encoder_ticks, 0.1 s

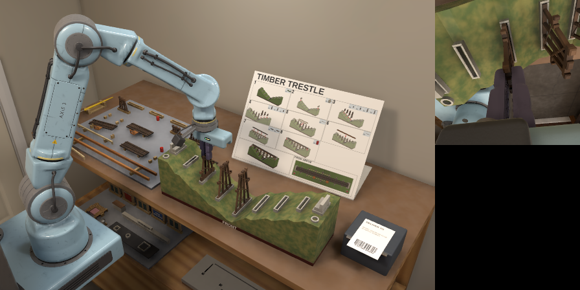R joints 18 17 -16 112 -11 61 -56, 430 -218 160, -1 -1 -100, 6 -100 1, 5. Torso joints 512. Base. Camera -320 -878 851, 64 53 -55, 63 -78 -2
2248,2239,1872,3320,1918,2742,1416,5,512,0,0,2048

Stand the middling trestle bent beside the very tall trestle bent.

2249,2247,1873,3326,1925,2727,1419,0,512,0,0,2048
